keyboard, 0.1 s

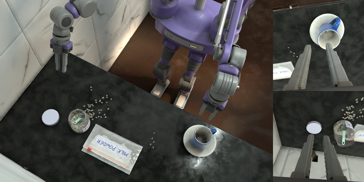R -307 1130 638, -16 90 -41, 93 0 -37, 19. L 295 1131 429, -5 99 -9, 86 0 -52, 30. Camera 1346, 1 90 43, 100 -1 0

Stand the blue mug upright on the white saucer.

esc
